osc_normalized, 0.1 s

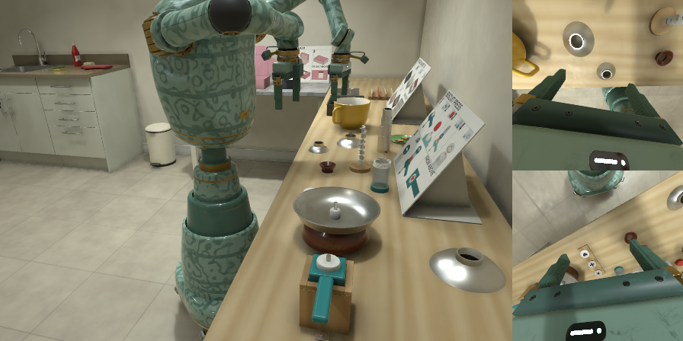R 345 -52 1067, 0 0 -100, 0 100 0, 110. L 385 316 1018, 0 0 -100, 0 -100 0, 110. Base. Camera 841 -1066 1318, -48 79 -39, 86 51 -4

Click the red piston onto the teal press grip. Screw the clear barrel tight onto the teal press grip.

[0.000, 0.000, 0.000, 0.000, 0.000, 0.000, -1.00, 0.000, 0.000, 0.000, 0.000, 0.000, 0.000, -1.00, 0.068, -0.008, 0.016]
